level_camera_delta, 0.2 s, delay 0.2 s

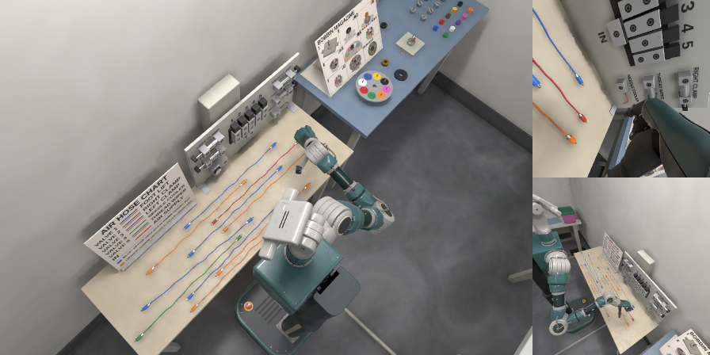R 243 1531 820, 40 82 40, -71 1 70, 72, tips 15 -12 123, 16 105 124, 6 44 75, -10 40 66, -21 39 59. Base. Camera 1702, 4 92 39, 100 -4 0

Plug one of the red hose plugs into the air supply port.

R503499498500500500499t500500500i500500500m500500500r500500501l500500500 B516501519
